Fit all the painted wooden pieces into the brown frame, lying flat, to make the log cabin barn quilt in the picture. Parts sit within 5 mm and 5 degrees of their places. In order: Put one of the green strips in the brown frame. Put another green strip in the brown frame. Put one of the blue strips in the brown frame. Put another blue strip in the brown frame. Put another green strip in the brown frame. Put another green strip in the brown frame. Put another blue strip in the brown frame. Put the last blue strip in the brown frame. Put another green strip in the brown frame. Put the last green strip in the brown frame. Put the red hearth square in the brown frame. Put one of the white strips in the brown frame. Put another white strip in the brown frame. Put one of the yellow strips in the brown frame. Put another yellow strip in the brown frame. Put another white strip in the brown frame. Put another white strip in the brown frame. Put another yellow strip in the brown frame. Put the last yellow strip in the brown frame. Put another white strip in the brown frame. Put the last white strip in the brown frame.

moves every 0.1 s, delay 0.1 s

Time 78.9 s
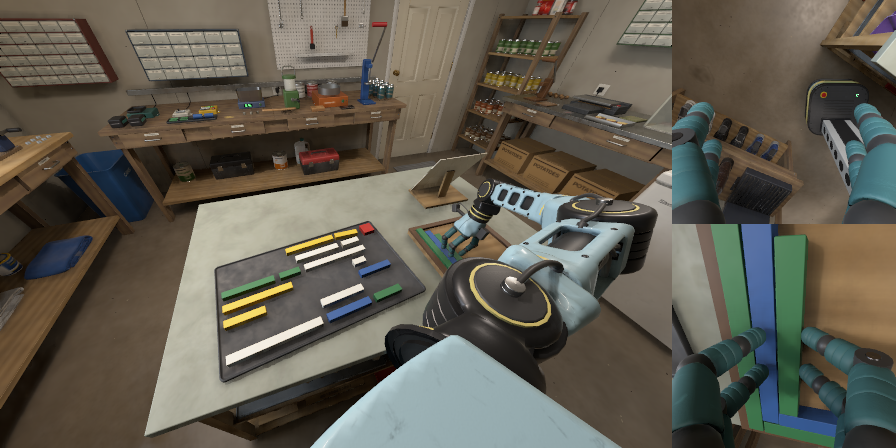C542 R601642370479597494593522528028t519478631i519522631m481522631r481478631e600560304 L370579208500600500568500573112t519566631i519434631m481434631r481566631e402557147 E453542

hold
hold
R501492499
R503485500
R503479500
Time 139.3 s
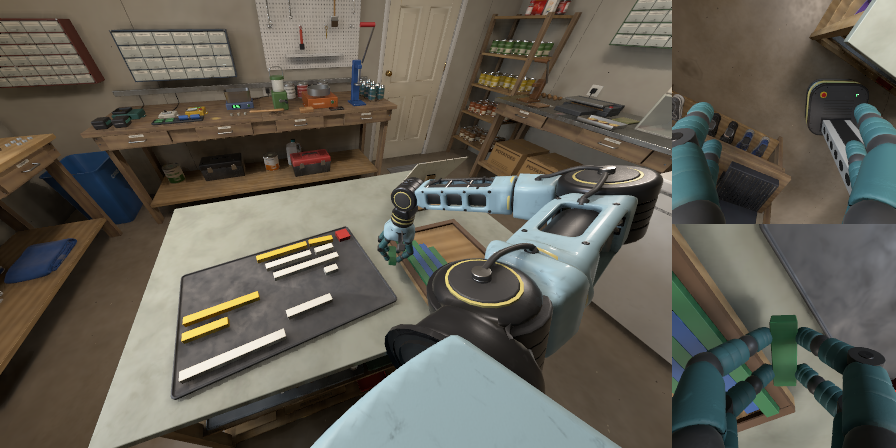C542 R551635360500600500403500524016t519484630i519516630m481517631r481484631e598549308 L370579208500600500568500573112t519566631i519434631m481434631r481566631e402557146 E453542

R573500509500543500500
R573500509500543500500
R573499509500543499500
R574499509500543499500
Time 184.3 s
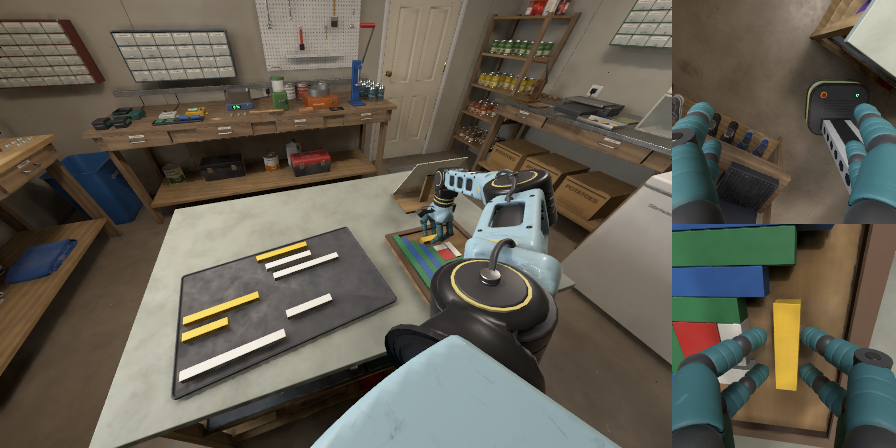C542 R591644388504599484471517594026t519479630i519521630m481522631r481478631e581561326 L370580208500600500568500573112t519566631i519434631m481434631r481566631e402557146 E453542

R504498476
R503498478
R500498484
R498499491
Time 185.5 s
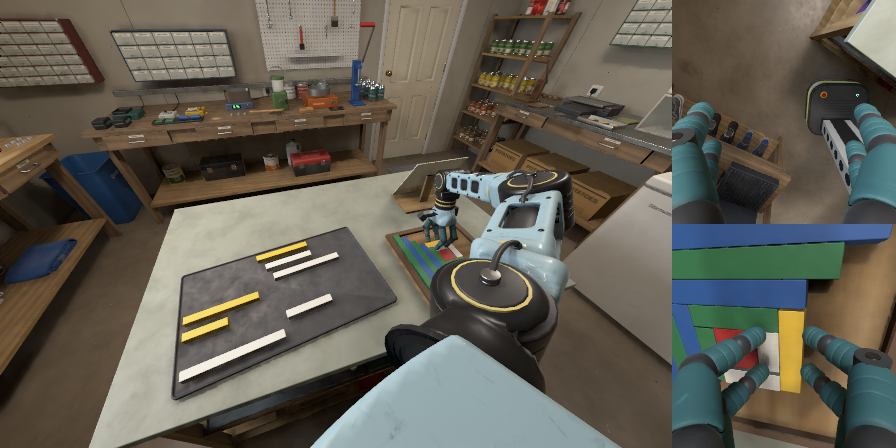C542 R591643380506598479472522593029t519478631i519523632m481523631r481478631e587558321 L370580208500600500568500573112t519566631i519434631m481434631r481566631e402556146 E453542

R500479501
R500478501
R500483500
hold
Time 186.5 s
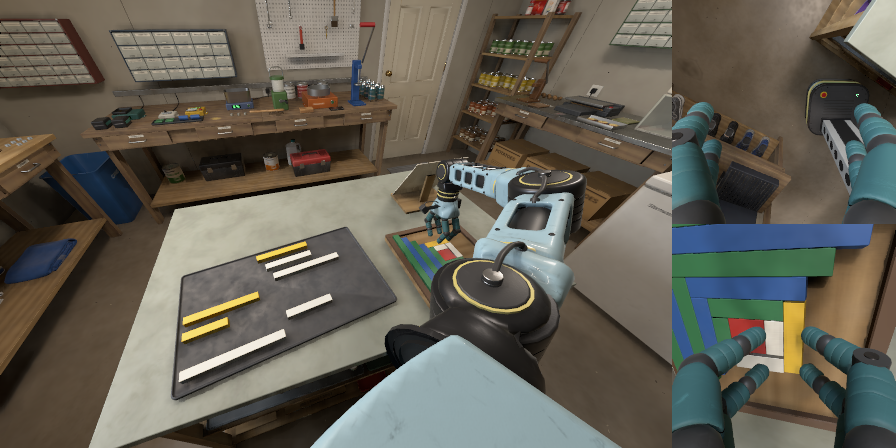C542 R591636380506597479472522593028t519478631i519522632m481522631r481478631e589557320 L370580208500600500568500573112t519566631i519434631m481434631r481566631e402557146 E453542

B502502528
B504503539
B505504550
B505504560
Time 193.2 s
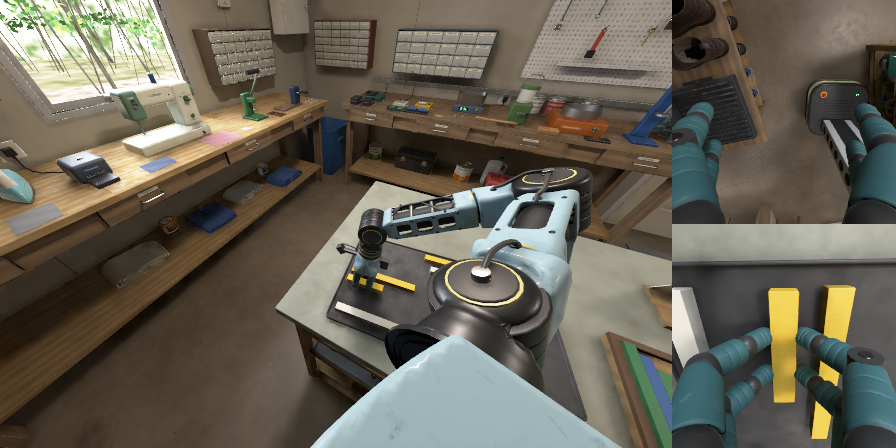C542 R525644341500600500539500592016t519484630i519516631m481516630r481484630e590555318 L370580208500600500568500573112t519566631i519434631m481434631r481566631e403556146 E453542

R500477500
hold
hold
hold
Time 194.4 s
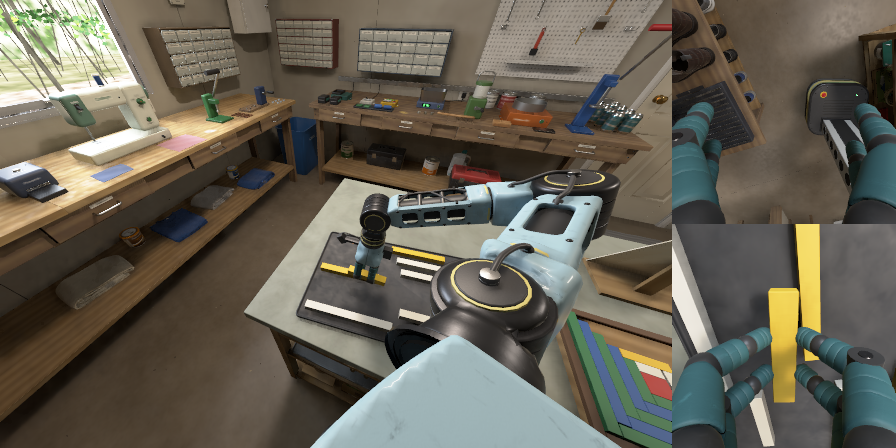C542 R526635341500600500539500592016t519484630i519516631m481516630r481484630e589554317 L371579207500600500568500573112t519566631i519434631m481434631r481566631e403556144 E453542

B453482432
B458484440
B467487453
B479492469
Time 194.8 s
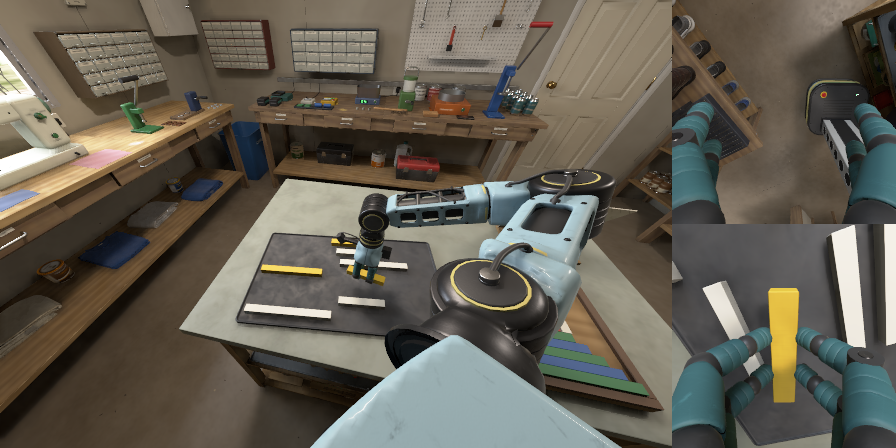C542 R524635341500600500539500592016t519484630i519516631m481516630r481484630e588555317 L370579208500600500568500573112t519566631i519434631m481434631r481566631e401557145 E453542

B490496485
B493494487
B486486475
B475477456
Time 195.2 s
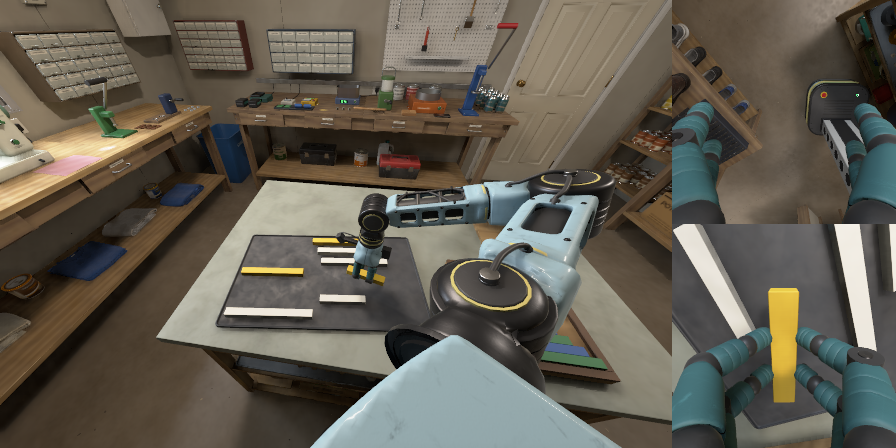C542 R525635342500600500539500592016t519484630i519516631m481516630r481484630e592555317 L371580208501600500568500573112t519566631i519434631m481434631r481566631e404557146 E453542

B466471442
B460467433
B459465431
B461467434
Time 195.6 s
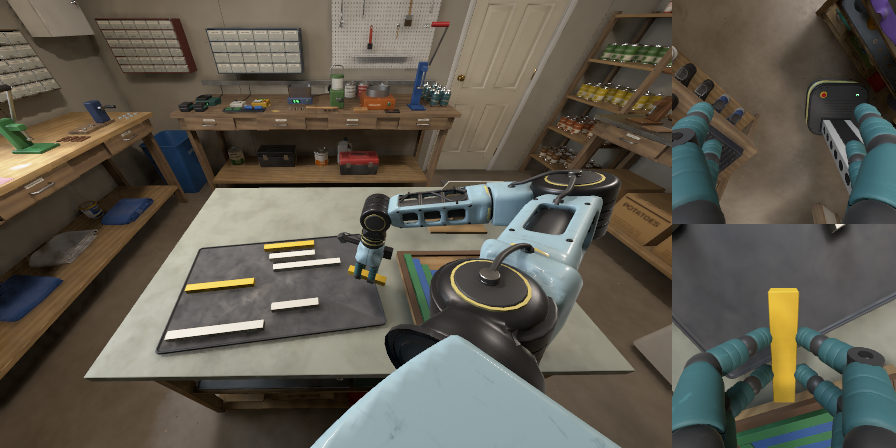C542 R525635341500600500539500592016t519484630i519516631m481516630r481484630e587554316 L371579208500600500568500573112t519566631i519434631m481434631r481566631e401556142 E453542

B467471443
B475478457
B486487474
B493493486
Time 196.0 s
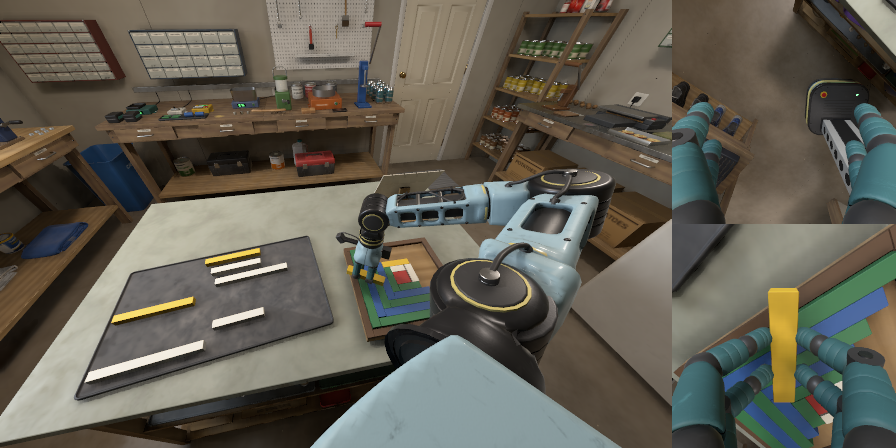C542 R524635341499600500539500592016t519484630i519516631m481516630r481484630e589555316 L370579208500600500568500573112t519566631i519434631m481434631r481566631e400557145 E453542

B492489482
B486480469
B483475461
B485479466
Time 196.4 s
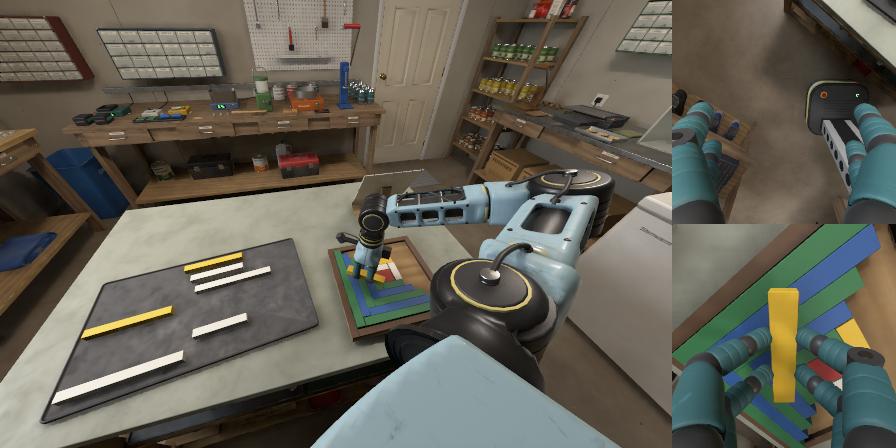C542 R526634342501600500539500592016t519484630i519516631m481516630r481484630e592554317 L371581208501600500568499573112t519566631i519434631m481434631r481566631e405556145 E453542

B492488482
hold
hold
hold
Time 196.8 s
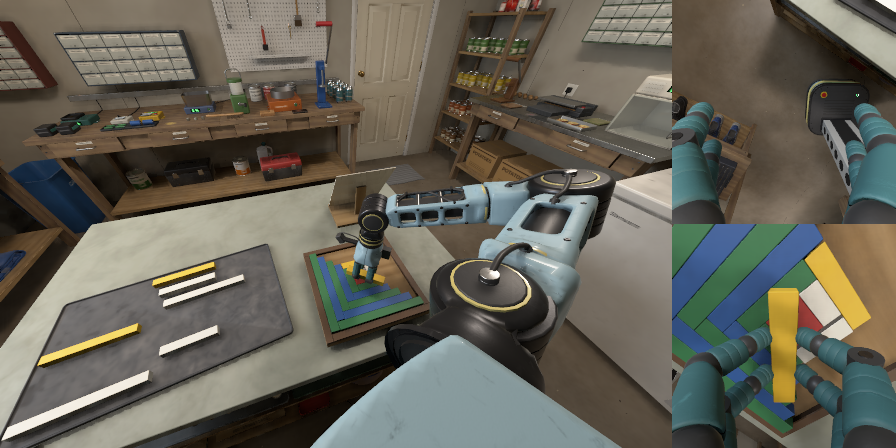C542 R524635341499600500539500592016t519484630i519516631m481516630r481484630e591555315 L370579207500600500568500573112t519566631i519434631m481434631r481566631e401557146 E453542

hold
hold
hold
hold
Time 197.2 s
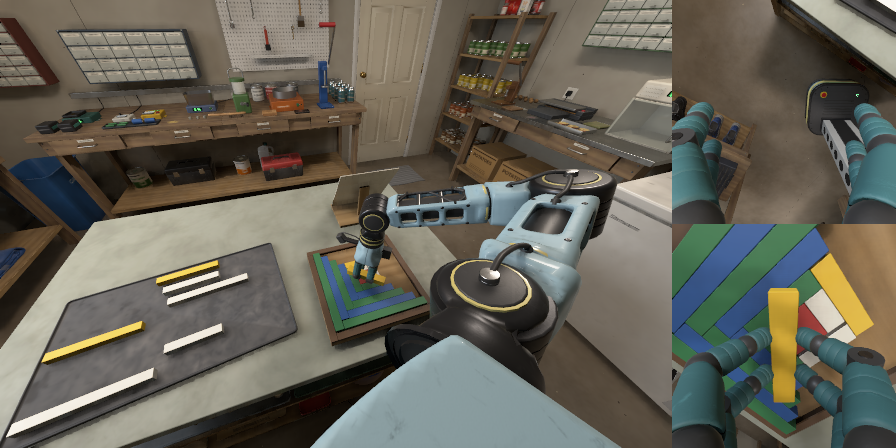C542 R525635341500600500539500592016t519484630i519516631m481516630r481484630e592554315 L370579208500600500568500573112t519566631i519434631m481434631r481566631e402556146 E453542

hold
hold
hold
hold
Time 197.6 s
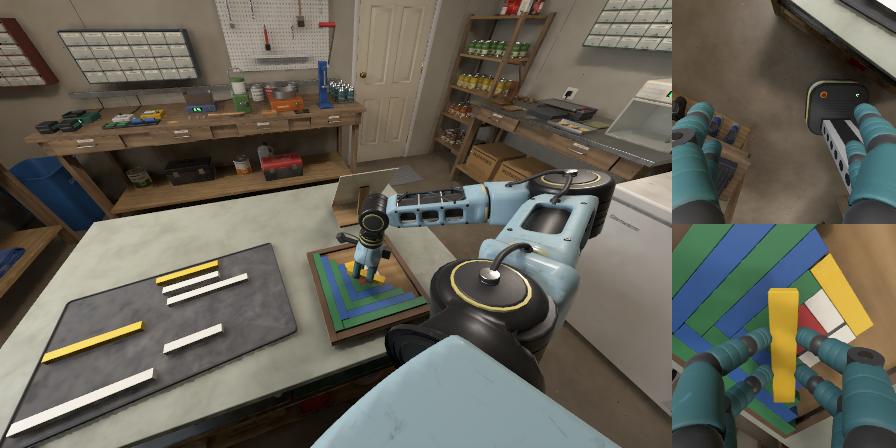C542 R525635341500600500539500592016t519484630i519516631m481516630r481484630e593555316 L370580208500600500568500573112t519566631i519434631m481434631r481566631e403557147 E453542

R509500505500510500500
R516500511500521500500
R523500517500531500500
R527499520500536500500
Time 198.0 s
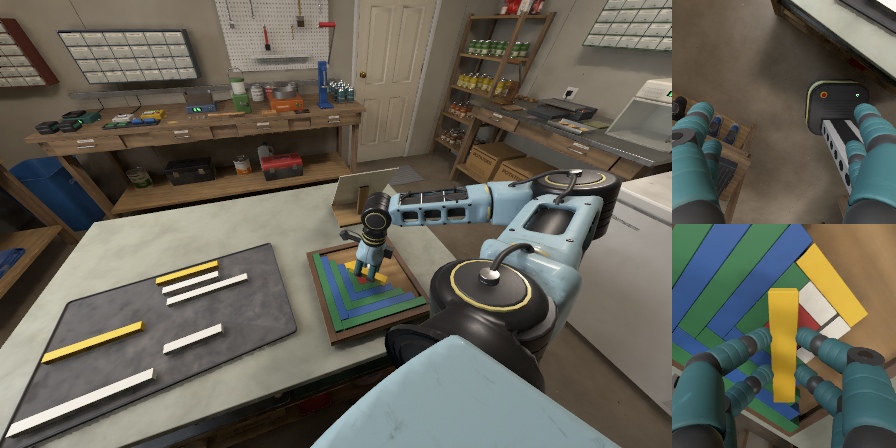C542 R528635343500600500549500587016t519484630i519516631m481516630r481484630e593554315 L370579208500600500568500573112t519566631i519434631m481434631r481566631e402556146 E453542

R529499520500538500500
R530500521501539500500
R530501521501539500500
R529504520501537500500
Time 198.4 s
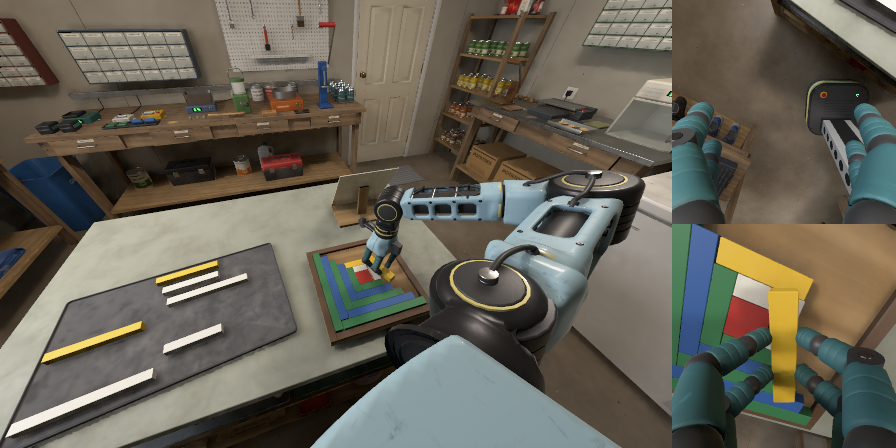C542 R536635350500600500580500560016t519484630i519516631m481516630r481484630e596553311 L370579208500600500568500573112t519566631i519434631m481434631r481566631e402556146 E453542

R523514516500530500500e502503498
R516524511500521500500
R509528506500512500500
R505524502
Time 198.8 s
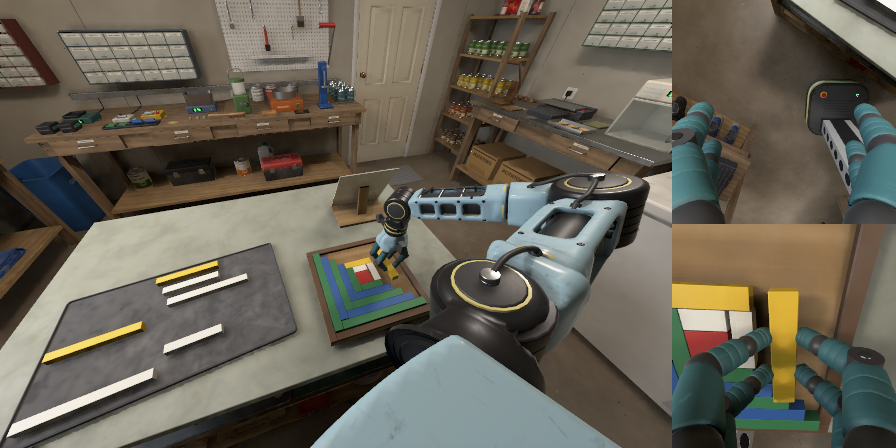C542 R543640355499600500595501532016t519484630i519516631m481516630r481484630e597553310 L370580208500600500568500573112t519566631i519434631m481434631r481566631e402557146 E453542

R503516500
hold
hold
hold
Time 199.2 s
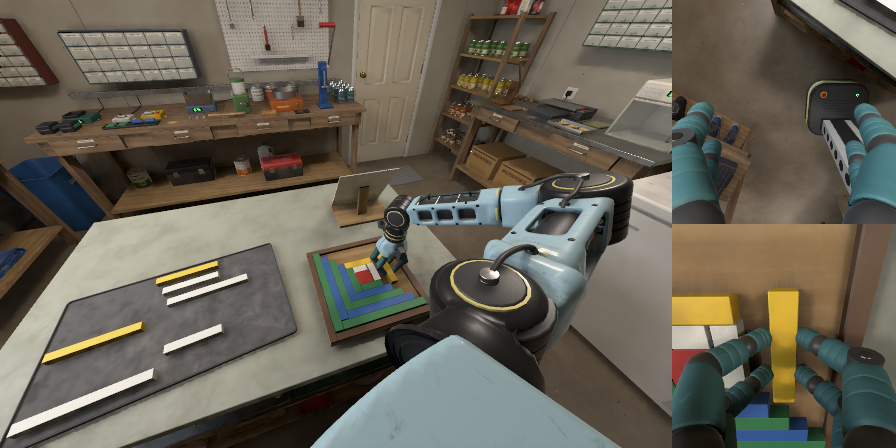C542 R544645355500600500596501529016t519484630i519516631m481516630r481484630e595554312 L370580208500600500568500573112t519566631i519434631m481434631r481566631e402556146 E453542

hold
Rt500505498i500490496m500491497r500509497
Rt500501500i500500499m500501500r500499500
Rt500498500i500502500m500502500r500498500
Rt500497500i500503500m500503500r500497500
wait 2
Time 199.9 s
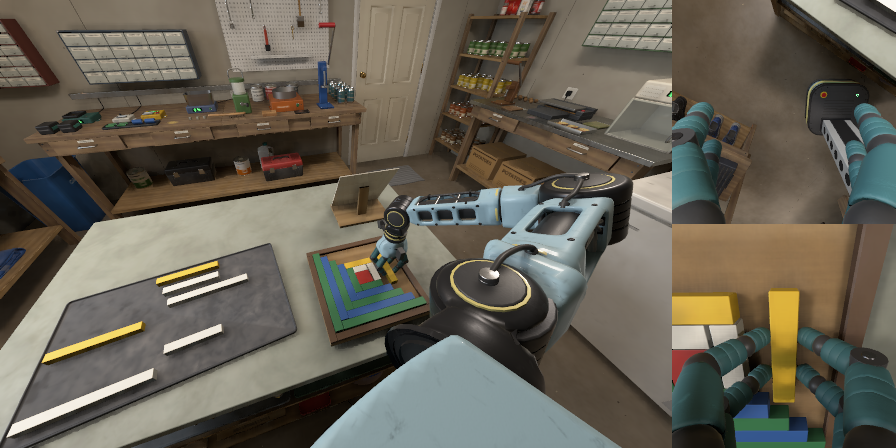C542 R544645355500600500596500529021t519481630i519519631m481519631r481481631e595554312 L370580208500600500568500573112t519566631i519434631m481434631r481566631e402557146 E453542

R502497499498500506500t500499500i500502500m500502500r500499500
R504492500494500517500t500499500r500498500
R502490500493500522500t500498500i500502500m500502500
R496492498495500519500t500498500
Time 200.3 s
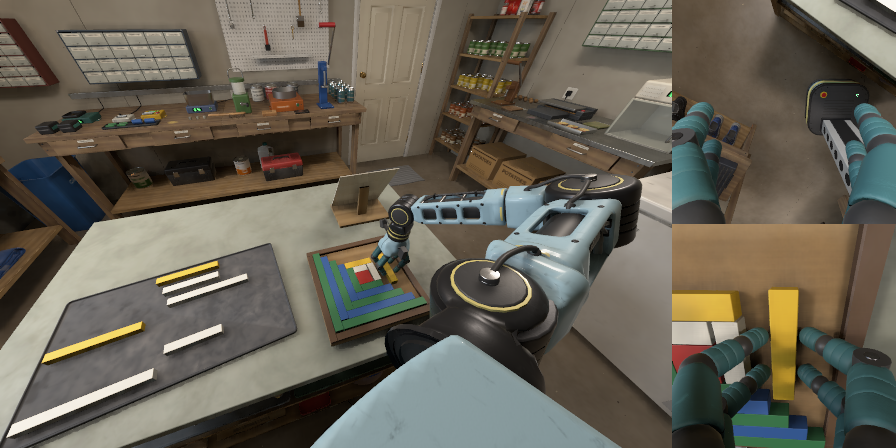C542 R544644355491600496595510529025t519480630i519521631m481521631r481479631e597554310 L370580208500600500568500573112t519566631i519434631m481434631r481566631e403557146 E453542

R488495495t500499501
R481498493
R480499491
R484500491
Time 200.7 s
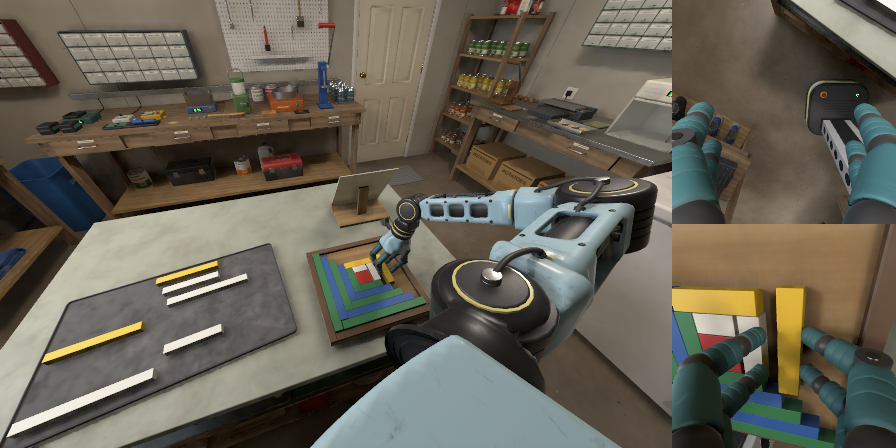C542 R540643354478597493593523529027t519478631i519522631m481522631r481478631e598553308 L370580208500600500568500573112t519566631i519434631m481434631r481566631e402557146 E453542

R491500492
hold
hold
hold
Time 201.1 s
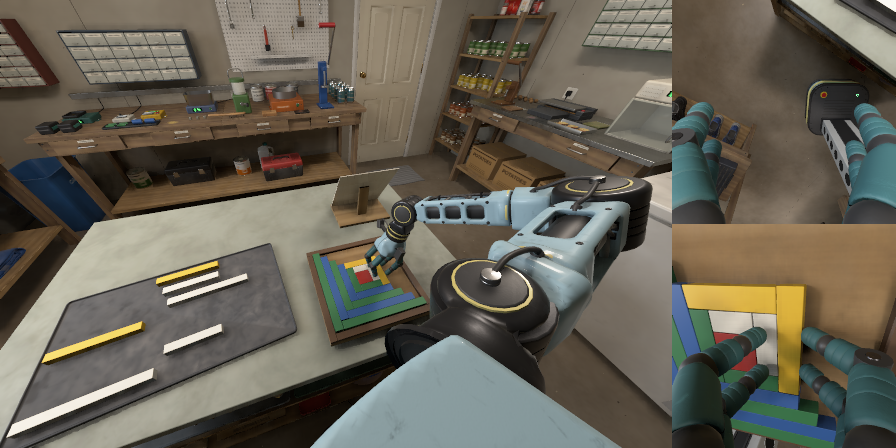C542 R537643352478597493593523529027t519478631i519522631m481522631r481478631e597553309 L370580208500600500568500573112t519566631i519434631m481434631r481566631e402556146 E453542

hold
R499487499500499500500
R494477497501496500500
R477474490503490499500e499502501
R457480481504483499500
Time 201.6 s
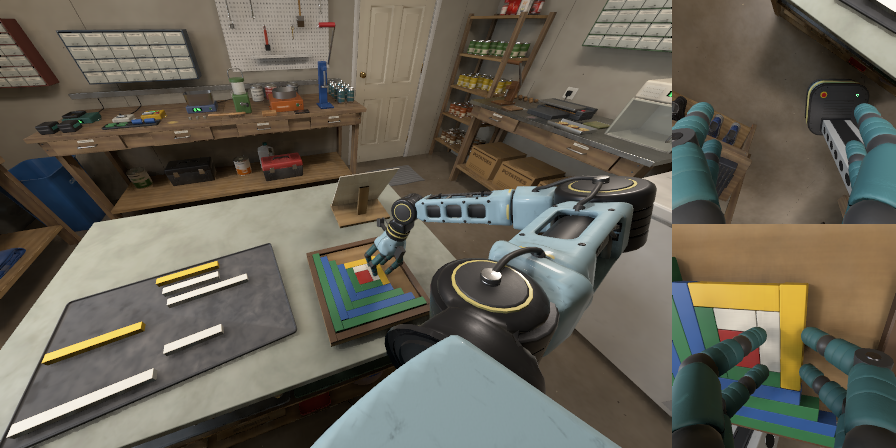C542 R536640352478597493593523530027t519478631i519522631m481522631r481478631e598553308 L370580208500600500568500573112t519566631i519434631m481434631r481566631e402557146 E453542

R441489475505477498500
R433495473506474498500
R430498471506473498500
R429499470506473499500
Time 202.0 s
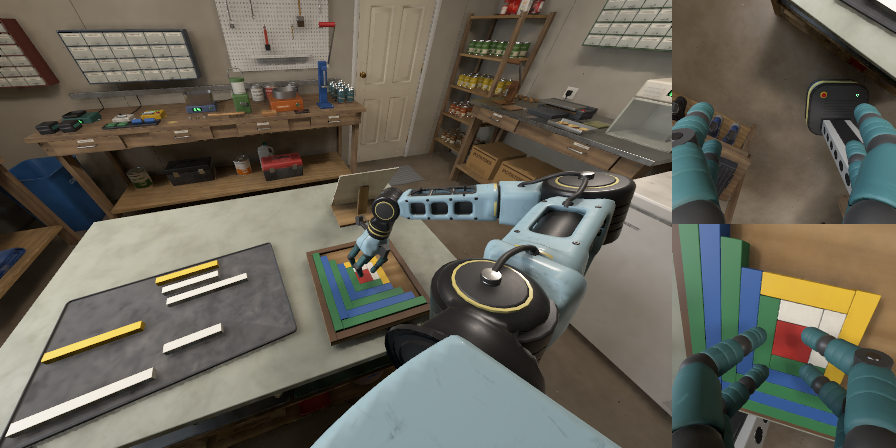C542 R521635346482598494585519549027t519478631i519522631m481522631r481478631e594554314 L370579208500600500568500573112t519566631i519434631m481434631r481566631e402557147 E453542

R429499470506473499500
R429499470506472499500
R429499470505472499500e436516539
R429499470505472498500e429513535
